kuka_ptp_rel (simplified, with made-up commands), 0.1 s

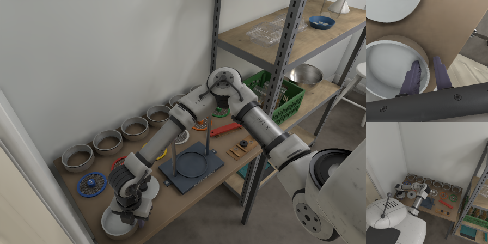R joints 12 106 -112 110 -81 64 -36, 605 283 25, -1 0 -100, -78 -62 1, 23. Torso joints 677. Base. Camera 208 394 809, 58 -44 -68, -62 -79 -2

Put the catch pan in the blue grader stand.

GRIP(0.5)
